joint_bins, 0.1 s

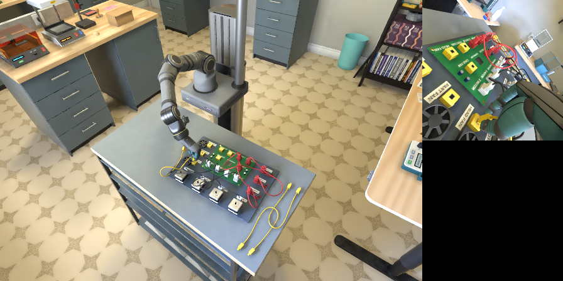R joints 4 63 60 62 -25 51 -55, 536 330 906, 8 0 -100, 2 100 0, 1, tips 11 29 104, 15 47 106, 5 38 53. Torso joints 507. Base. Camera 1007 849 1758, -51 -45 -73, -62 78 -5

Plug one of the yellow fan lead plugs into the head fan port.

128 128 127 129 128 127 130 2 128 128 128 128 128 128 128 128 128 128 128 128 128
